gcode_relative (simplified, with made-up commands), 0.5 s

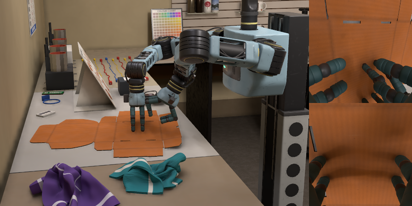R 465 -110 15, 0 0 -100, 12 99 0, 104, tips 19 -60 131, 19 60 131, -19 60 131, -19 -60 131. L 413 -5 60, 53 -7 -85, 84 -11 53, 37, tips 19 27 111, 19 -26 111, -19 -27 111, -19 27 111. Base. Camera 693 1637 575, -16 -95 -26, -98 17 -2

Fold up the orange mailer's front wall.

T1 G91 G1 X0.0 Y0.0 Z0.0 A0.0 B0.0 C0.0 S89.2
T2 G91 G1 X-47.4 Y4.9 Z-6.0 A-0.2 B-1.6 C0.0 S36.7
